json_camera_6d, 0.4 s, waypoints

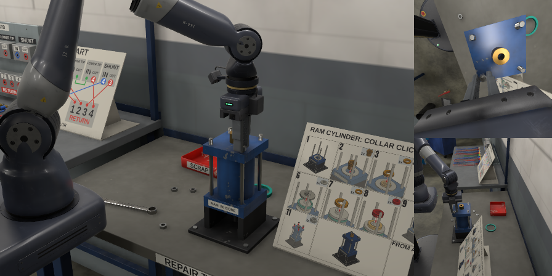R 76 12 1114, 1 93 36, 52 -32 80, 19. Base. Camera 665, -2 -93 -36
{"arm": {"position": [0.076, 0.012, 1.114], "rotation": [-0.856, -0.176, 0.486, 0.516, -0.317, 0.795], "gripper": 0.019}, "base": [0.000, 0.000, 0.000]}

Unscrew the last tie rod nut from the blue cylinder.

{"arm": {"position": [0.077, 0.012, 1.116], "rotation": [-0.949, 0.132, -0.288, -0.316, -0.340, 0.886], "gripper": 0.013}, "base": [0.001, 0.000, 0.001]}
